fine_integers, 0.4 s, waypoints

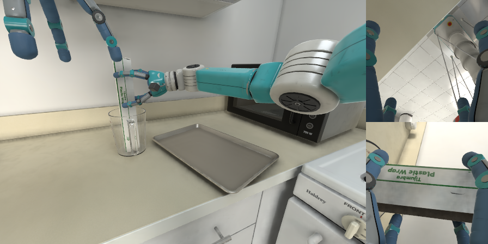R 703 -90 224, 45 88 -15, 67 -23 71, 110, tips 0 -63 125, 60 0 126, 0 60 126, -60 0 126. L 419 21 309, 0 0 -100, 0 -100 0, 126, tips 0 73 123, 73 0 123, 0 -73 123, -73 0 123. Camera 161 -38 294, 86 -39 -34, -41 -91 0
70254,-9002,22440,-13087,-18196,-19152,10998,0,-6346,12470,5989,0,12555,0,5992,12554,-5990,0,12555,41876,2131,30904,-31413,7,30,12610,0,7273,12311,7281,0,12307,0,-7281,12308,-7281,0,12308

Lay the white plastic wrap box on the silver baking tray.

70449,-8614,22366,-13172,-18229,-19163,11966,0,-6707,12284,6670,0,12337,0,6673,12335,-6671,0,12336,41865,2134,30890,-31414,6,18,12610,0,7274,12311,7281,0,12307,0,-7281,12308,-7281,0,12308
